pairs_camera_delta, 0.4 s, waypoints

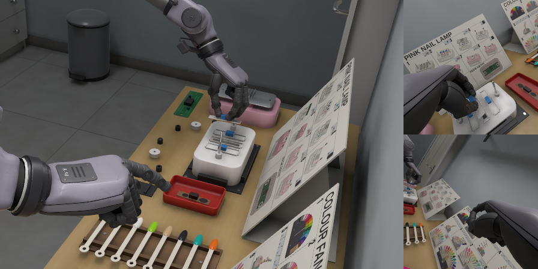R -96 106 694, 35 66 66, 83 -54 10, 0, tips 32 78 95, 26 110 122, 5 41 64, -11 37 59, -27 36 54. L 53 -49 1267, -12 94 33, -91 -23 35, 12, tips 15 -34 124, 22 -59 124, 5 -63 125, -12 -43 56, -28 -40 51. Base. Camera 759, 10 -84 -53

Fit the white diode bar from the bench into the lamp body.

R: position x=+0 y=+0 z=+0 thumb thumb_x=+0 thumb_y=+1 thumb_z=+0 index index_x=+0 index_y=+0 index_z=+0 middle middle_x=+0 middle_y=+0 middle_z=+0 ring ring_x=+0 ring_y=+0 ring_z=+0 little little_x=+0 little_y=+0 little_z=+0 | L: position x=+9 y=+27 z=+10 rotation rx=-0.6 ry=-6.1 rz=-4.3 grip=-12 thumb thumb_x=+0 thumb_y=-8 thumb_z=-2 index index_x=+0 index_y=+0 index_z=+1 middle middle_x=+0 middle_y=+7 middle_z=-3 ring ring_x=+0 ring_y=+1 ring_z=+0 little little_x=+0 little_y=+1 little_z=+1 | base forward=+0 left=+0 turn_left=+0.0
